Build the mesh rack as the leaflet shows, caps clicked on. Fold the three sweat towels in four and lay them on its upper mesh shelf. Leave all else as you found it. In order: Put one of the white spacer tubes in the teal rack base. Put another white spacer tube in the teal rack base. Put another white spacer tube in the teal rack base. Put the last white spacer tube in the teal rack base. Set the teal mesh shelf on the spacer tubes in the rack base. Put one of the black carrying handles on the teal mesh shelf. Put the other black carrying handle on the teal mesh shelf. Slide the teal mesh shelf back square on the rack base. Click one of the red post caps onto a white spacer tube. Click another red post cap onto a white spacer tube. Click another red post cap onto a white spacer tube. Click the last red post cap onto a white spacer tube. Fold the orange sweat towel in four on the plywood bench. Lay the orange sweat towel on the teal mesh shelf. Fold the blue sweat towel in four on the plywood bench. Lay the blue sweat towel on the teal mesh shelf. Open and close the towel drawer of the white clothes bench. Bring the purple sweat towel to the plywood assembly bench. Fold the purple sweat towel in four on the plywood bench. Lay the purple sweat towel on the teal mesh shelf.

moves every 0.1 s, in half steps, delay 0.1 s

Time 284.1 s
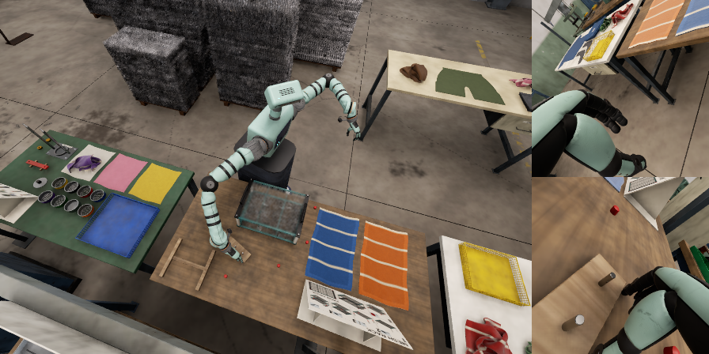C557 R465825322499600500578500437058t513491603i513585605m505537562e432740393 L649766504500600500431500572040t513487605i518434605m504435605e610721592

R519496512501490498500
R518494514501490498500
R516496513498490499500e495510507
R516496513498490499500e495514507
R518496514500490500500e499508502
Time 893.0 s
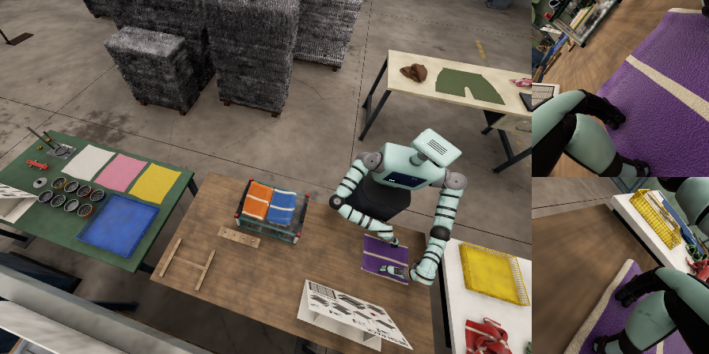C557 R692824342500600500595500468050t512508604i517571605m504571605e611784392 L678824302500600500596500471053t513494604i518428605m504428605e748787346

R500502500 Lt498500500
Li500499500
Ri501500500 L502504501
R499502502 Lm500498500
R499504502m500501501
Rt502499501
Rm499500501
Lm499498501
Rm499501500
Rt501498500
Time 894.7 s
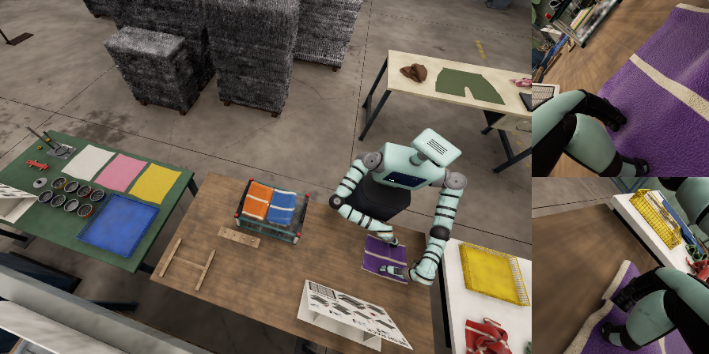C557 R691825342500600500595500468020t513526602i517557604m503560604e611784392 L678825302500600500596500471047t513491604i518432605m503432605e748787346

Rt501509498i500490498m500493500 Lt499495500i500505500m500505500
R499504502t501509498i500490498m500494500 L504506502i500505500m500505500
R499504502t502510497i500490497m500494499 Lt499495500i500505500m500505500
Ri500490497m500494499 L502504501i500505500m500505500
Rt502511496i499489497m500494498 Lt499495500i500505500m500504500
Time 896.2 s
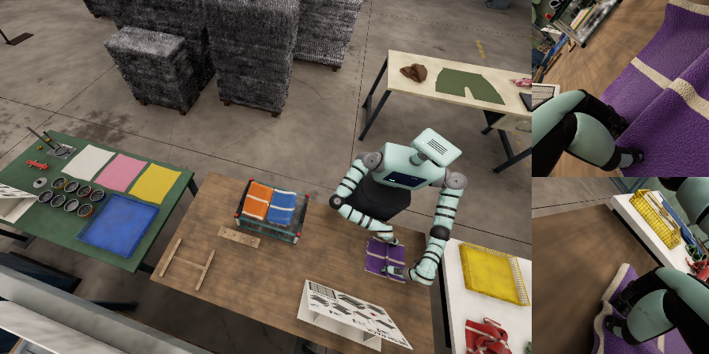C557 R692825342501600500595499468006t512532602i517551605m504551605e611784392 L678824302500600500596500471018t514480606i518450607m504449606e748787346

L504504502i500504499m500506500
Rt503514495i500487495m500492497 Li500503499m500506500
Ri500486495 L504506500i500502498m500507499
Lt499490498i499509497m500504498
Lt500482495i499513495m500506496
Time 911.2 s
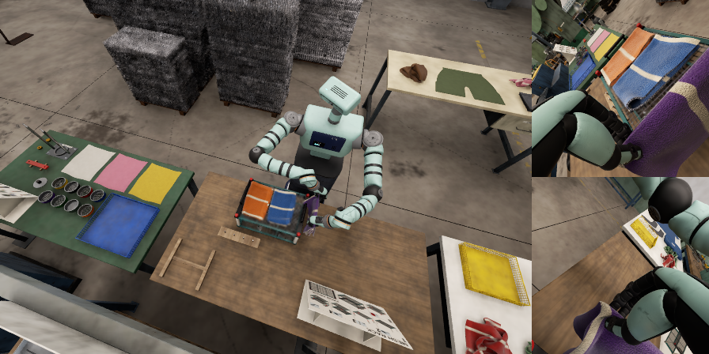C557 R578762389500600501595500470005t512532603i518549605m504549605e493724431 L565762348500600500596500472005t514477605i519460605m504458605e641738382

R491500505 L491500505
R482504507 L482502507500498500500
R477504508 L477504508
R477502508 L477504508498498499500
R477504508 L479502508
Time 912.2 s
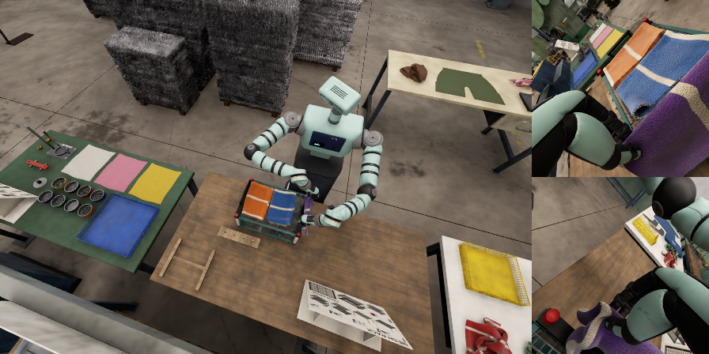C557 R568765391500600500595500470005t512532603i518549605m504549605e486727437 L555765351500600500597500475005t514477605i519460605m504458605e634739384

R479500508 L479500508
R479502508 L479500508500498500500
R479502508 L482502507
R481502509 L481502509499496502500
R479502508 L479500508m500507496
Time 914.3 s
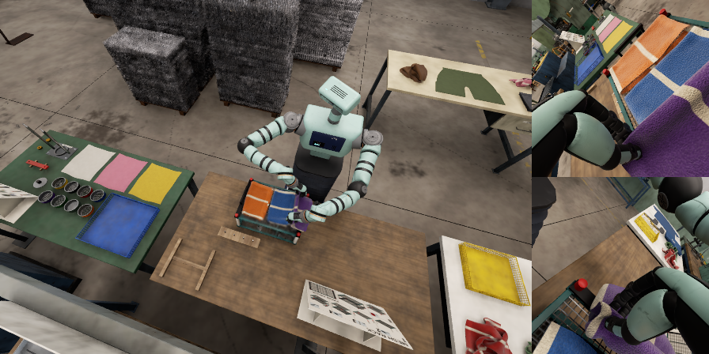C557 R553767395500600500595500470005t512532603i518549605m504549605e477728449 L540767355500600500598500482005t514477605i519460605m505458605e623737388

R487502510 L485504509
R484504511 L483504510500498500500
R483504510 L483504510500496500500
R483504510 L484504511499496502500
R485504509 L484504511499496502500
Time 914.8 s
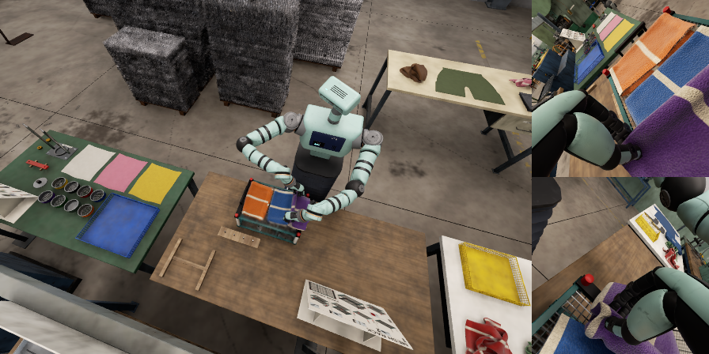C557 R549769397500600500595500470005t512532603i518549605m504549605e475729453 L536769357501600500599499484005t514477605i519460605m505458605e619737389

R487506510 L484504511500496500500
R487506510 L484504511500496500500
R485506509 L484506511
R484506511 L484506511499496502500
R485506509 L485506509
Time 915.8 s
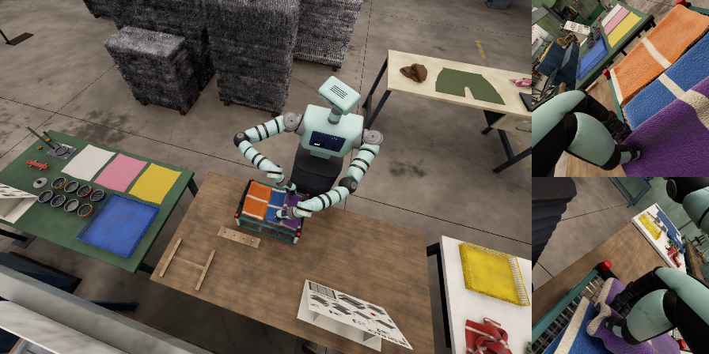C557 R539774401500600500595500470005t512532603i518549605m504549605e470730462 L526774361501600500600499491005t513477605i519460605m505457605e611737394

R485506509 L485508509499496502500
R485508509i499487495m500492497 L484508511
R485508509 L485508509500496500500
R485508509 L484506511
R485508509i499486494 L485506509500498500500
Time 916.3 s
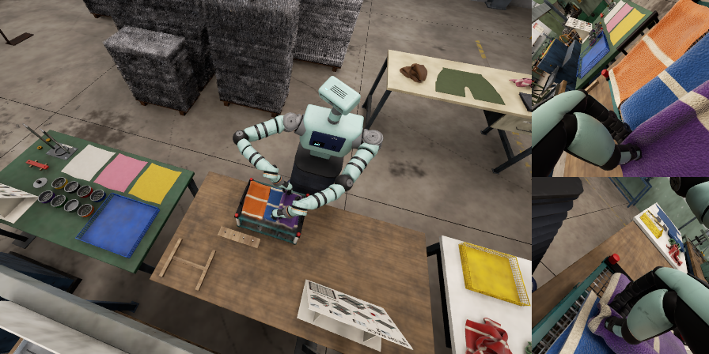C557 R535777403500600500595499470004t512532603i518549605m503548605e469731466 L520777363500600500600500494005t513477605i519460605m505457605e606736397

R485508509t503517493 L485508509499496502500
R491504505
hold
hold
hold
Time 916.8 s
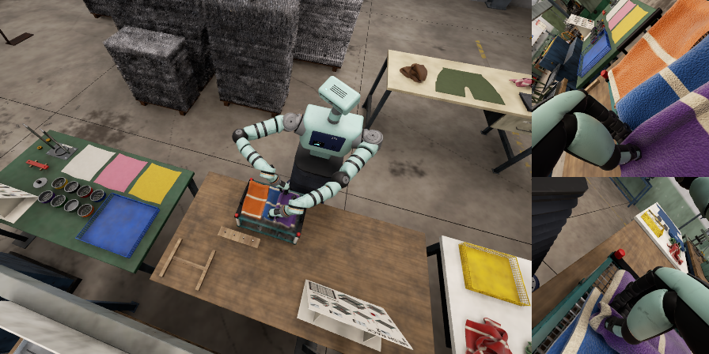C557 R531779405500600500595499470004t512532603i518549605m503548605e468731469 L517779365500600500600500496005t513477605i519460605m505457605e602735400

R504502502 L504502500e496488500
R504506500 L506504501e499492497
R505504498 L509502499e502500496
R508502497 L510502498e502502494
R510500498 L512502497e505500493
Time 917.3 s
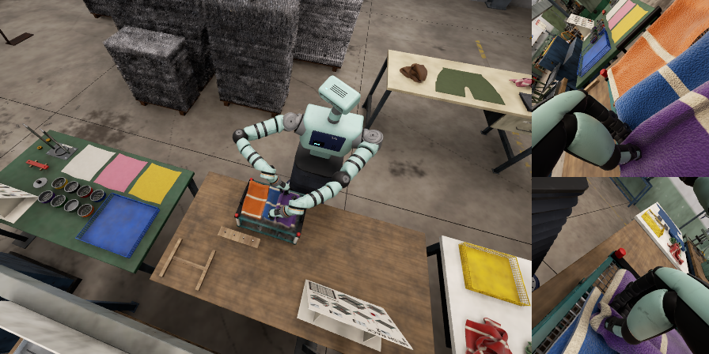C557 R532780404500600500595500470004t512532603i518548605m503548605e468732468 L517779364500600500600500496005t513476605i519460605m505457605e603734400

R512500497 L512500497500502500500e505498493
R512500497 L515500496e507498494
R512502497 L515500496e509502493
R514500497 L517500496e511504490
R514500497 L516502498500502500500
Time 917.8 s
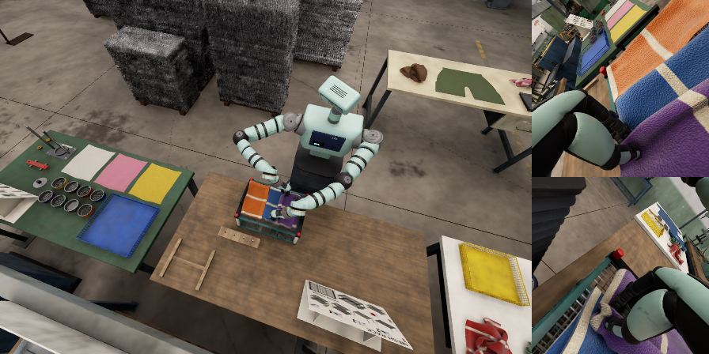C557 R534780403500600500595500470004t512532603i518548605m503548605e469733466 L520780363500600500600500496005t513476605i519460605m505457605e605733397

R512500498 L512500498
hold
hold
hold
R504498502t503514495i499489496m501495498 L504498502t501478492i497512494m499506497
R504496502t502502499i499499499m500503499 Lt500490496i499498499m499496499
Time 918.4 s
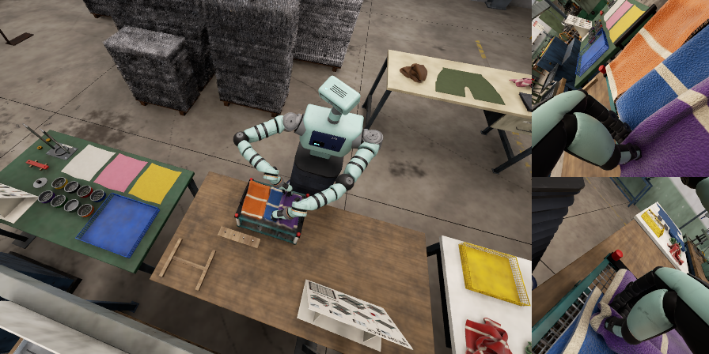C557 R536780403500600500595500470004t512532603i518548605m503548605e469733465 L521780363501600500600499495005t513476605i519460605m505457605e607734396

R501496503t501489501i500511500m500512500 L504496502t499504499i500484501m499488500
R501496503t501484501i500515500m500514500 Lt499509500i499478501m499485500
Rt501484501i500515500m500515501 L503494503t499511500i498480499m499484499
R504496502i500511499m500512500 L503494503t499510500i499489499
R502494501t500496500i500507499m500508500 L503494503t500508500i499497499m499495500
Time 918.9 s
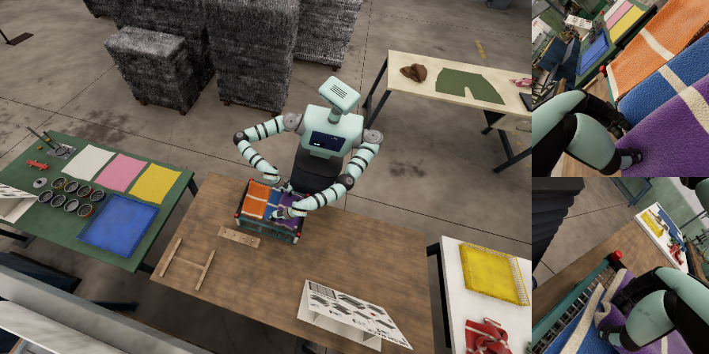C557 R535779403500600500595500470031t513518604i518561605m503561605e469733465 L521779362501600500600499495028t513481604i518439606m504441605e607734396

R502494501 L503494503
Rt500501500i500502500 Lt500504500i500501500
Ri500499500 Lt500502500
Ri500496501m500500501 Lt500501500
Lt500500501
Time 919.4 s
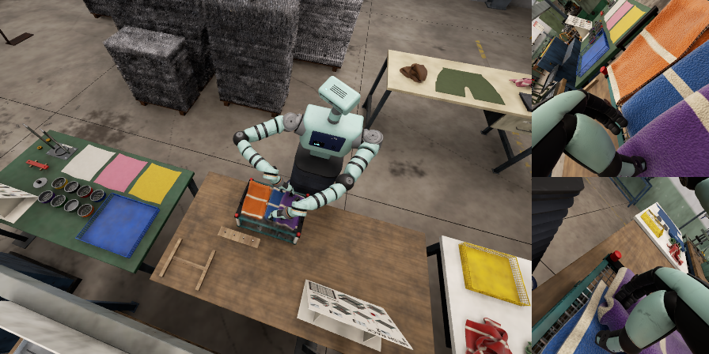C557 R535779403500600500595500470041t513515604i518568604m503567605e469732465 L521779362501600500600499495039t512488604i518436605m503436605e607733396

Ri500496501m500499501 Lt500499500
Rm500499500
Ri500497500m501498500 Lt500498500
L506498502
Lt500498500
Rm500499500
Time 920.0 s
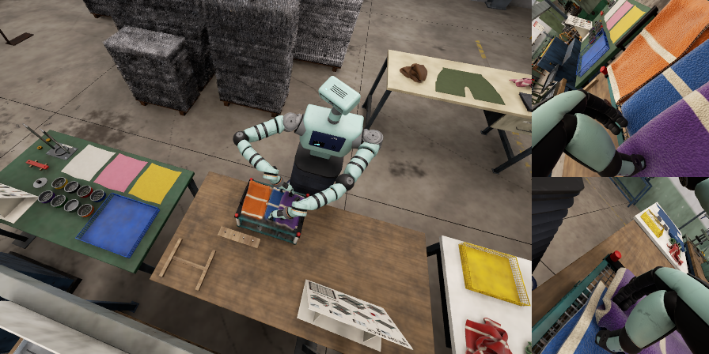C557 R535779403500600500595500470037t513515604i518563606m504564605e469732465 L521779362501600500600499495037t513486604i518436605m503436605e607733396

L505496504
Lt500499500
Rm499499500
R501490503 L501492503t500499501
R498480504 L498480506t500499501
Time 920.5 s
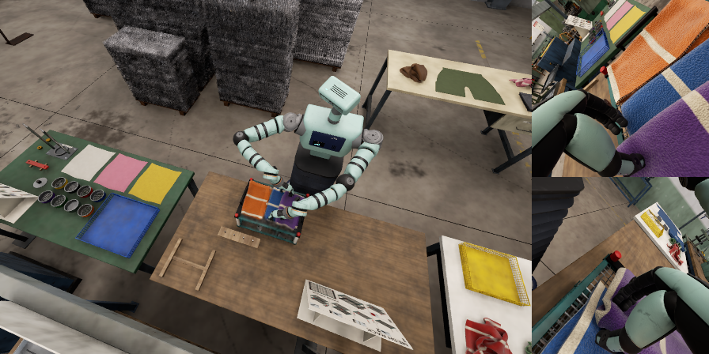C557 R535779403500600500595500470036t513515604i518563606m504564605e469732465 L521779363501600500600499495036t513485604i518436605m503436605e607733396

R496472505i500500499 L498472506
R496470505i500501500 L500468504
R498470504 L502470505t500500499
R499470502 L505470504
R499470502500502500500m500501500 L507468505
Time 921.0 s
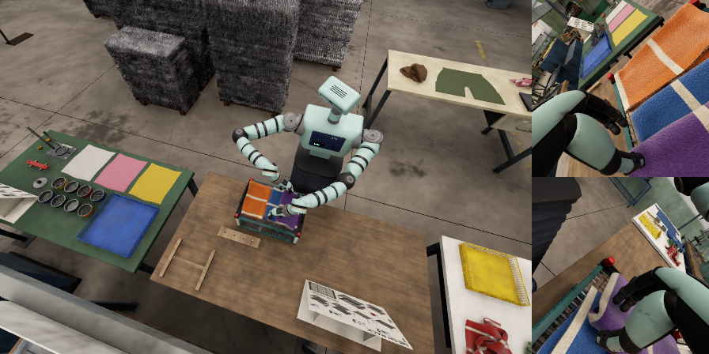C557 R534772403500600500595500470036t513515604i518564605m503563605e468728467 L520772363500600500600500495035t513485605i518436605m503436605e606730396

R501470503 L507470505
R502470505500504500500 L507470505500498500500
R500470504 L508468506
R501476503500502500500 L508474506
R504486502
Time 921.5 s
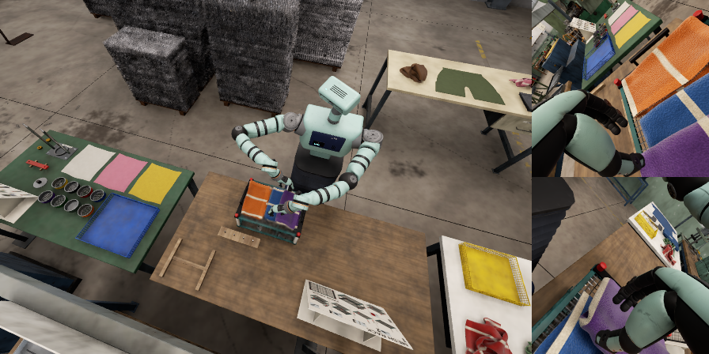C557 R533764404500600499595500467037t513515604i518564606m503564605e468724468 L521764364501600500600499496036t513485604i518436605m503436605e608727394

hold
hold
hold
L515488504499494502500t500506500i500494500m500494500
R503498503 L529480504498490504500t500511500i500489500m500489500
L547470503499488506500t500516500i500484500m500484500
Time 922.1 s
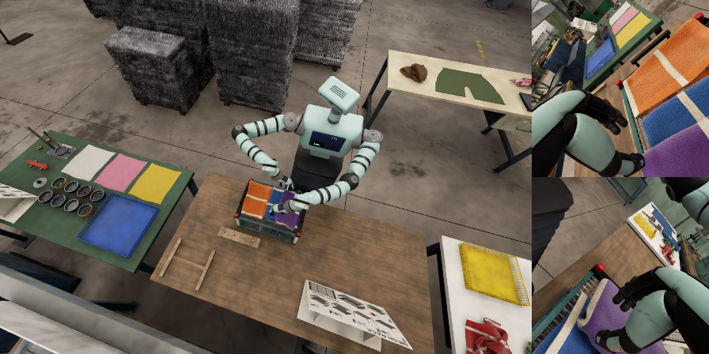C557 R533763404501600500594499467037t513515604i518564606m503564605e468723468 L522763364500600500600500498038t513486604i518435605m503435605e611727392

L559462504501484507500t500517500i500485501m500483500e578492461
L566456504501480507500
L568456503499478506500t500507500i500494500
L572460505500478504500
L575466508500478504500
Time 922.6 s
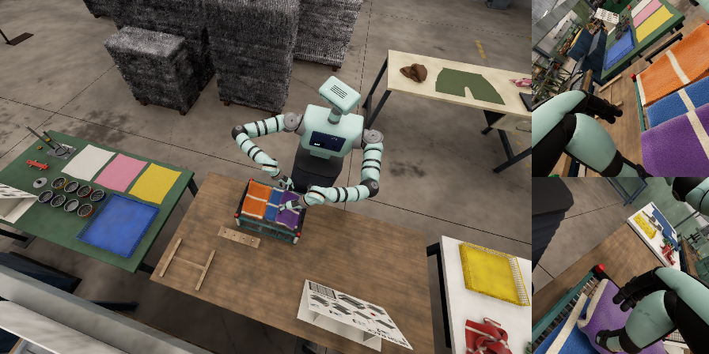C557 R533763404500600500594499467037t513515604i518564606m503564605e468723468 L537753364494600498599506514078t512506604i518416606m503415606e633724382

L577474509500478504500
L579482510500478504500
L580488511499478502500
L580490511500478500500
L580492511500478500500
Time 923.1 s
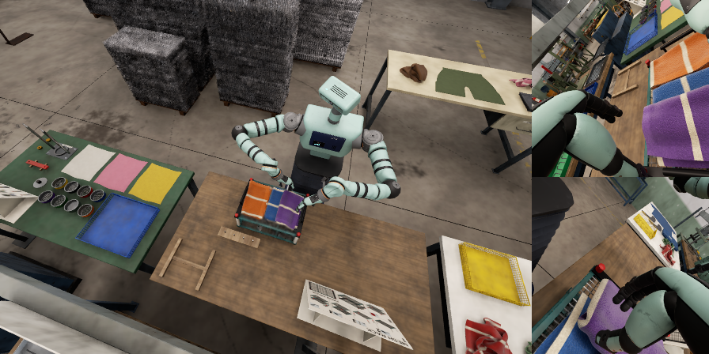C557 R533764404501600500594499467037t513515604i518564606m503564605e468723468 L557748366490599495593511535079t512507604i518416606m503414605e656721380

L580492511499478502500
L578492512499478502500
L579492510499478502500
L580492511500478500500
L580492511500478500500
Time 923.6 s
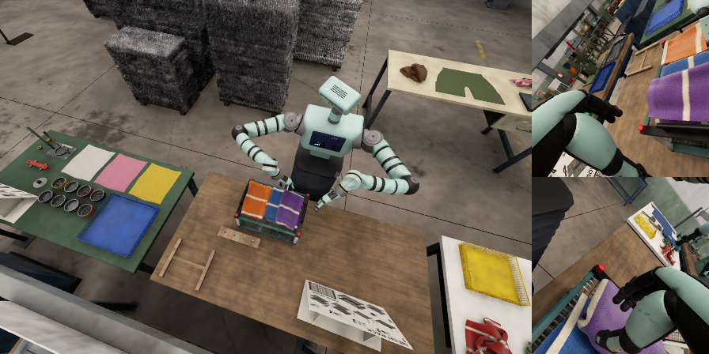C557 R533763404500600500594499467037t513515604i518564606m503564605e468723468 L579746369489599492583513554079t512507604i518416606m503414605e677717384

L579492510499478502500
L579492510499478502500
L580492512498476499500
L580492512498476499500
L578490512499478502500
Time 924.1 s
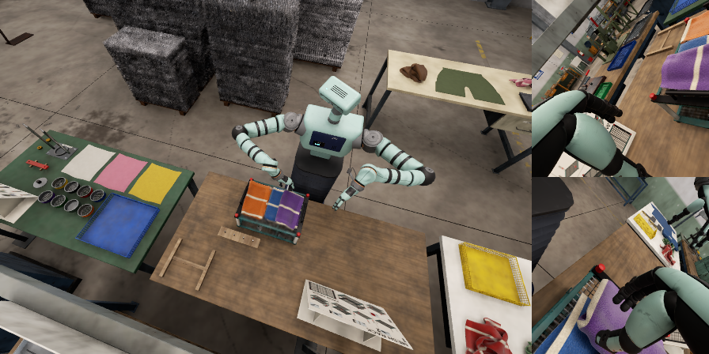C557 R533763404500600500594499467037t513515604i518564606m503564605e468723468 L601745372490599488570515570079t512507604i518416606m503414605e696712395

L576492511499480502500
L566494509500482500500
L551494507500484500500
L535494504500488500500
L522496505500494500500
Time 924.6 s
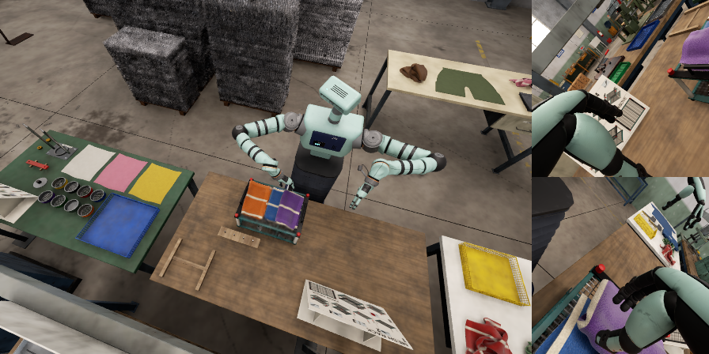C557 R534763404500600500594500467037t513515604i518564606m503564605e468723468 L620744374490598485555517582079t512507604i518416606m503414605e711705411

L511496505
L504496502
hold
hold
hold
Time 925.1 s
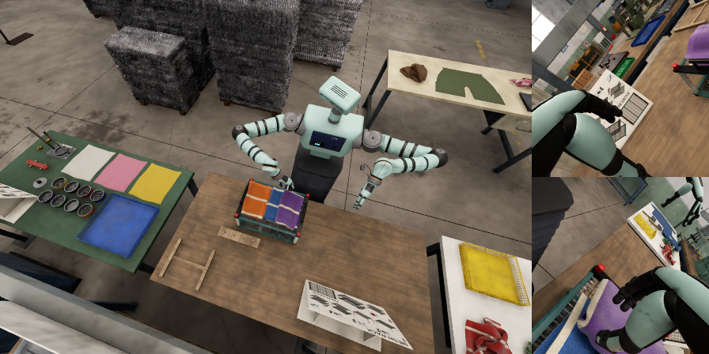C557 R534763404500600500594500467037t513515604i518564606m503564605e468723468 L623743374491598485553517583079t512507604i518416606m503414605e713704414

hold
L499498502
L497498501
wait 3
R498500504t500495500i500506500m500505500
R495504502t500489500i500511500m500511500
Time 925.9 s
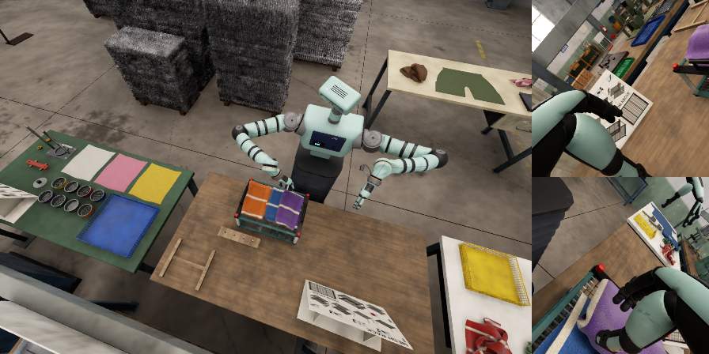C557 R534763404500600500594500467037t513515604i518564606m503564605e468723468 L622743374491598485553517583079t512507604i518416606m503414605e712704413

R490510502t500489500i500511500m500511500
R487514505
R486516507
R486518507
R489520504
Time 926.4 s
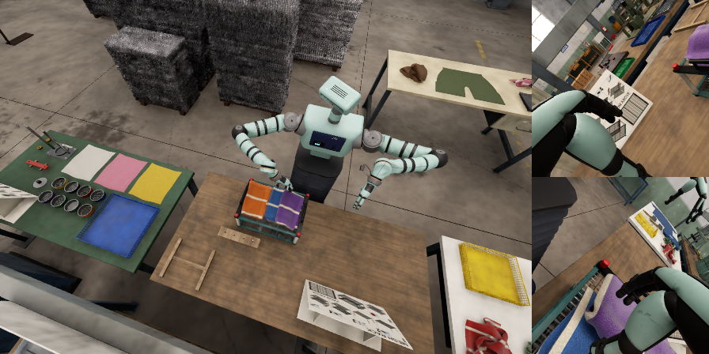C557 R531767405500600500595499467059t513504605i518575606m503576605e467725470 L622743374491598485553517583079t512507604i518416606m503414605e712704413

R492522503
R494522504
R497522503
R498522504
R498522504
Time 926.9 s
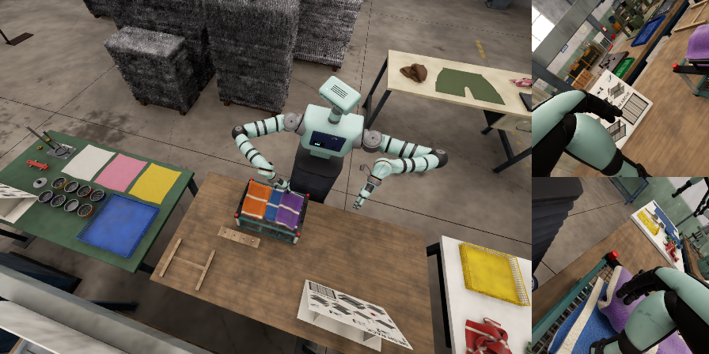C557 R528774405500600500595500467060t513503604i518575606m503576605e467728472 L622743374491598485553517583079t512507604i518416606m503414605e712704413

R499518502
R499514502
R501510503
R501506503m501499500
R499502502
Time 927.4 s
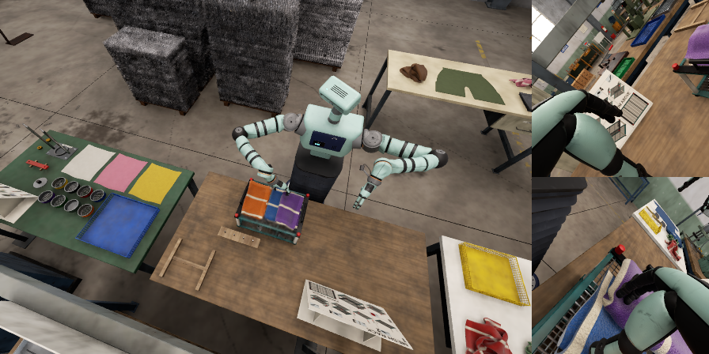C557 R528779405501600500594499467060t513503604i518575606m503577605e467731472 L622743374491598485553517583079t512507604i518416606m503414605e712704413

hold
hold
R499492502i500501499
R499484502502502501500m500498500
R501474503
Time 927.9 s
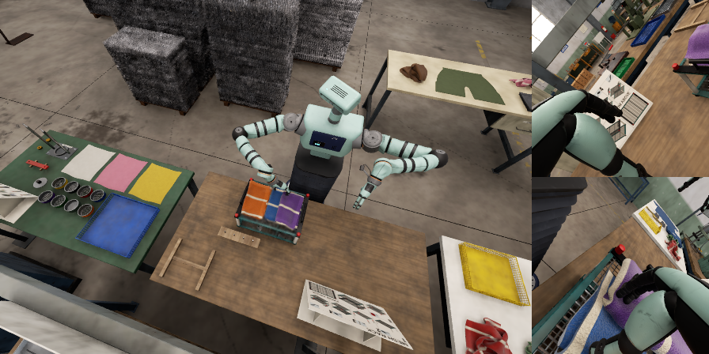C557 R528779405501600500594499467060t513503604i518575605m504576605e467731472 L622743374491598485553517583079t512507604i518416606m503414605e712704413

R500464504500502500500
R498458504
R499458502500502500500i500500501m499500500
R501458503500502500500m500501500
R499458502500502500500m500501500
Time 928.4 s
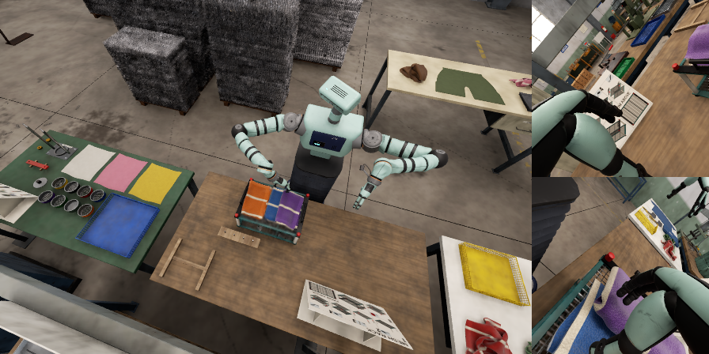C557 R528769406500600500594500465060t513503604i518576605m503575605e466726473 L622743374491598485553517583079t512507604i518416606m503414605e712704413

R499464502500502500500
R501470503500502500500
R501478503
R501486503
hold
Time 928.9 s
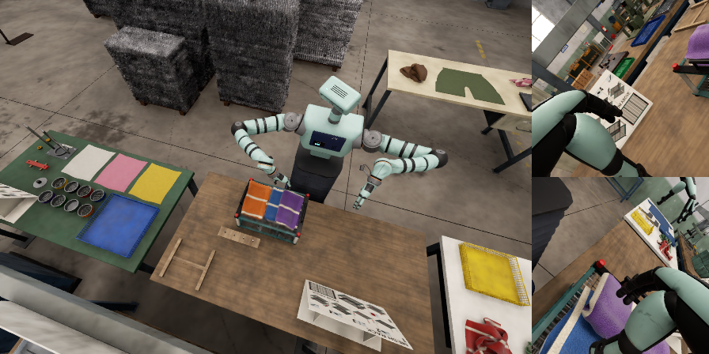C557 R528761406500600500593500464060t513503604i518576606m504576605e466721473 L622743374491598485553517583079t512507604i518416606m503414605e712704413

R499496502
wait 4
R498498504
hold
hold
hold
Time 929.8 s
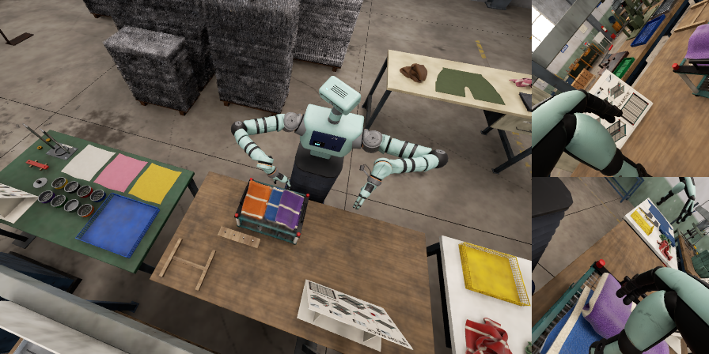C557 R527761406500600500593500464060t513503604i518576606m504576605e466721473 L622743374491598485553517583079t512507604i518416606m503414605e712704413

R499488502500504500500t500494500i500505500m500506500
R497476503500510500500t500490500i500509500m500510500
R495464507500516500500
R493454506500520500500
R491452505498524499500i500501500
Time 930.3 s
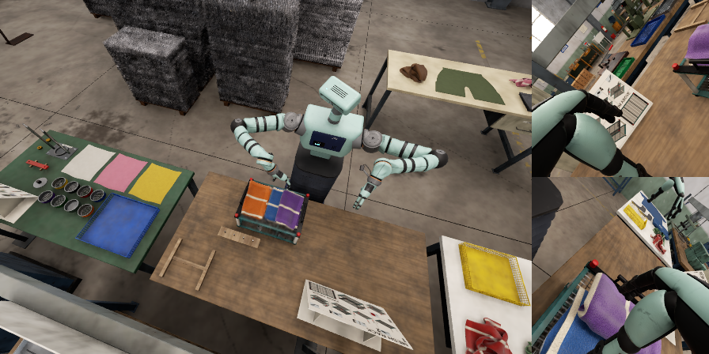C557 R526755406500600500589500455079t513494604i518585606m504585605e466718475 L622743374491598485553517583079t512507604i518416606m503414605e712704413

R493456506498524499500
R494464504498524499500
R493470501496524498500
R493474501495524496500
R495476502495524496500
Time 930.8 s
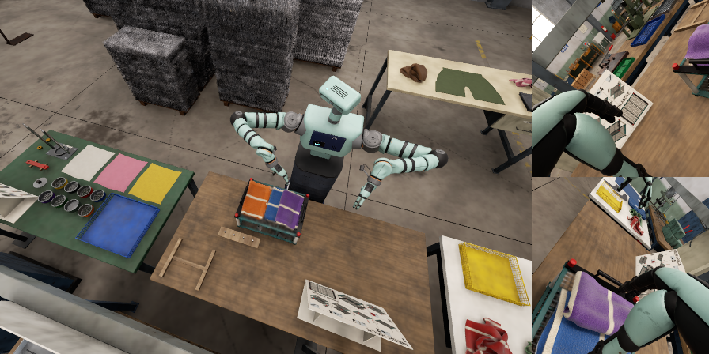C557 R524745406501600498577497436080t513493604i518586605m504585605e466711481 L622743374491598485553517583079t512507604i518416606m503414605e712704413

R497478503496524498500
R495478502496524498500
R495478502495524496500
R495478502495524496500
R497478503496524498500
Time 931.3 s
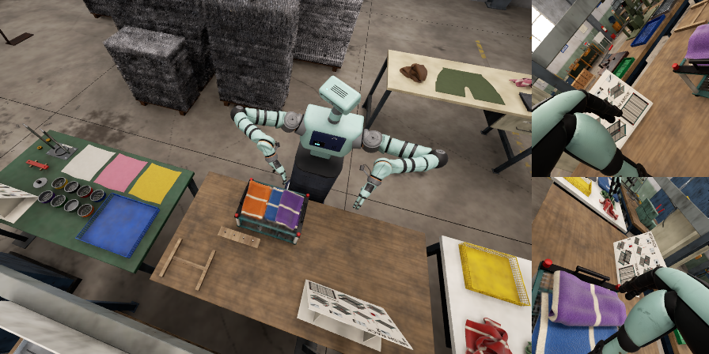C557 R522740406504600493559492420080t513493604i518586605m504585605e466706487 L622743374491598485553517583079t512507604i518416606m503414605e712704413

R495478502496524498500
R495480502494524498500
R496480500494524498500
R497478501494524498500
R497478503497524497500
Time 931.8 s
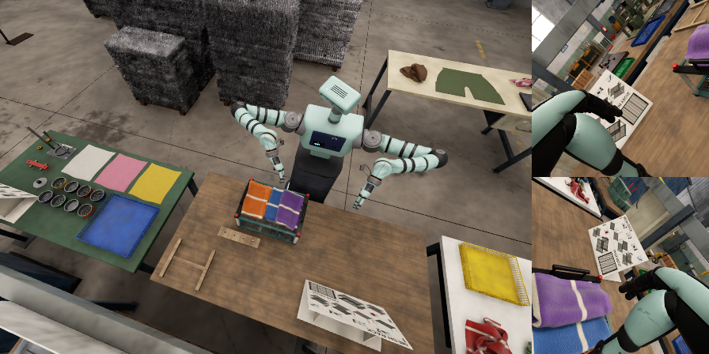C557 R521735406504599488539487409080t513493604i518586605m504585605e467703491 L622743374491598485553517583079t512507604i518416606m503414605e712704413

R495478502497524497500
R495478502494524498500
R497480503496520498500
R497484501496516498500
R499490502498512499500
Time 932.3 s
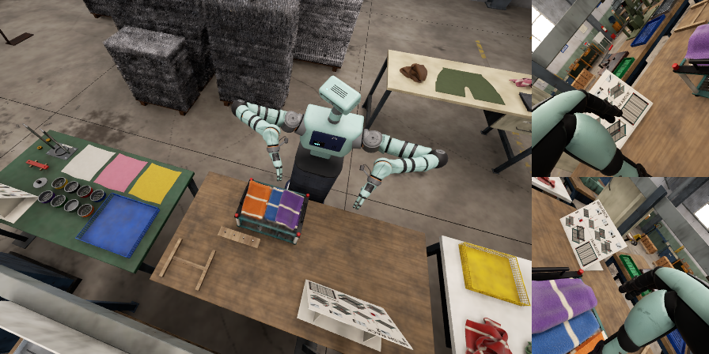C557 R520729406503599484518483403080t513493604i518586605m504585605e467701493 L622743374491598485553517583079t512507604i518416606m503414605e712704413

R499492502500506500500
R499494502500502500500
hold
hold
hold
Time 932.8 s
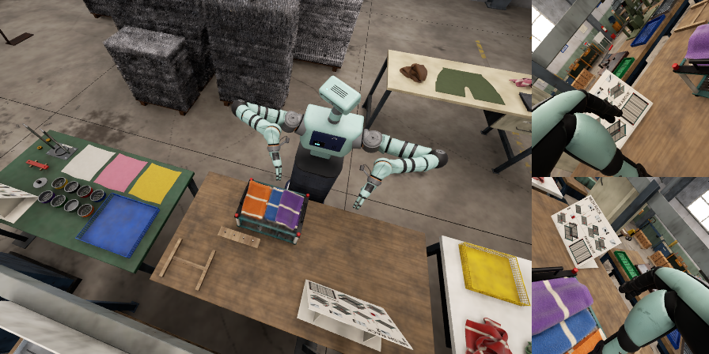C557 R519728406503599483513483402080t513493604i518586605m504585605e467700492 L622743374491598485553517583079t512507604i518416606m503414605e712704413

hold
R501498503
hold
hold
hold
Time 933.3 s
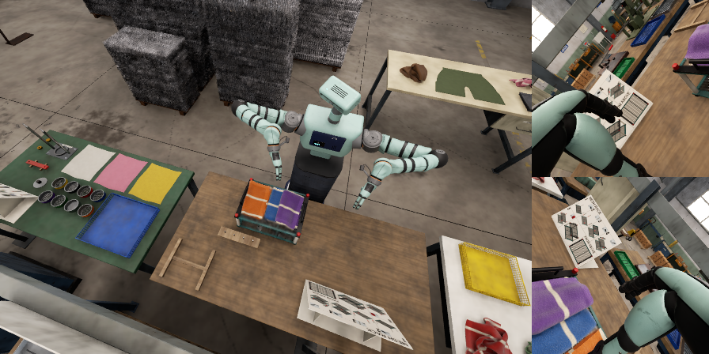C557 R519729406503599483513483402080t513493604i518586605m504585605e467700492 L622743374491598485553517583079t512507604i518416606m503414605e712704413

done
